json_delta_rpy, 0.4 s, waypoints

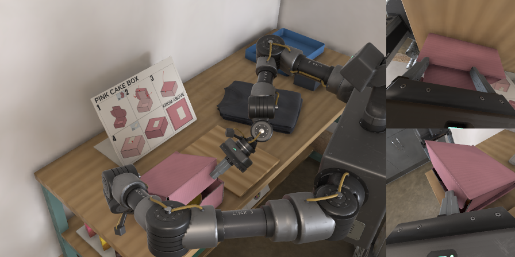R 451 84 173, 46 67 -59, 83 -56 0, 0. L 571 277 112, -13 -53 -84, 97 -24 0, 99. Base. Camera 46 980 1188, 37 -67 -64, -88 -48 1

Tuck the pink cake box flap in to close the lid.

{"right": {"position": {"x": -5.4, "y": 1.2, "z": -36.7}, "rotation": {"roll": -0.7, "pitch": 0.3, "yaw": -0.1}}, "left": {"position": {"x": 0.2, "y": -0.1, "z": -7.9}, "rotation": {"roll": 0.9, "pitch": -0.5, "yaw": -0.8}}}
